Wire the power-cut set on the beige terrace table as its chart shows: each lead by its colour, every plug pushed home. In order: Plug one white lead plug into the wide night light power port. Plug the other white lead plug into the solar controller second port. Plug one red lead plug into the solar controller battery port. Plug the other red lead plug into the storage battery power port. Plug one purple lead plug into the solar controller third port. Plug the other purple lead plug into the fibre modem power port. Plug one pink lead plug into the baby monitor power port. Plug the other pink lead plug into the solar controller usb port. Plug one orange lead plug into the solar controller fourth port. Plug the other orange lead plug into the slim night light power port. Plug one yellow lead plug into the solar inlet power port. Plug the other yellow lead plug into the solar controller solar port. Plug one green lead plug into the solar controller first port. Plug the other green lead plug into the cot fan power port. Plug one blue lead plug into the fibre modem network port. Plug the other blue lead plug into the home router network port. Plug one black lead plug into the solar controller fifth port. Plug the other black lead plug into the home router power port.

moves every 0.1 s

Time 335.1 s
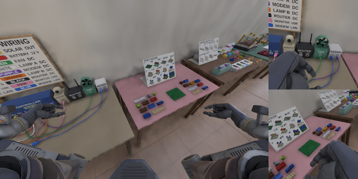C546 R595602311444569545563500578009t515529624i515564626m506543574r490540566l479539559e570632254 L404602312556570544562500421011t515472625i515435626m506457574r490460566l478461560e433632258 E500546

B498548546
B498555552
B498560557
B497564561
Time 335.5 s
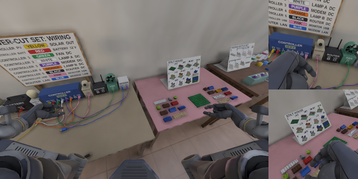C546 R595602311444569545563500578009t515529624i515564626m506543574r490540566l479539559e572632254 L404602312556570544562500421011t515472625i515435626m506457574r490460566l478461560e435631259 E500546

L499500499 B497567564
B497569566
B497569567
B496569567
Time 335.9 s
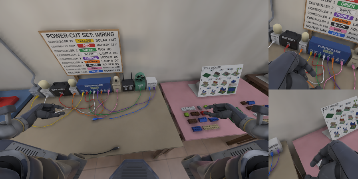C546 R595602311444569545563500578009t515529624i515564626m506543574r490540566l479539559e573632253 L404602312557570544562500421011t515472625i515435626m506457574r490460566l478461560e435631259 E500546

B496568565
B497565562
B498561559
B498556554
